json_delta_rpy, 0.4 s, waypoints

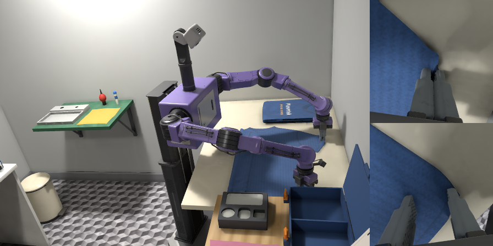R 616 -138 23, 0 0 -100, 84 -54 0, 43. L 624 365 15, 0 -1 -100, 98 21 0, 5. Base. Camera 826 -1363 1068, -47 76 -45, 88 44 -17

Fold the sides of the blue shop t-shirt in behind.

{"right": {"position": {"x": 0.0, "y": 0.0, "z": -6.0}, "rotation": {"roll": 0.4, "pitch": 0.4, "yaw": -0.1}}, "left": {"position": {"x": 0.1, "y": -0.1, "z": -4.0}, "rotation": {"roll": 0.0, "pitch": -0.1, "yaw": -0.1}, "grip": 0.07}, "base": {"forward": -0.4, "left": 0.0, "turn_left": 0.0}}
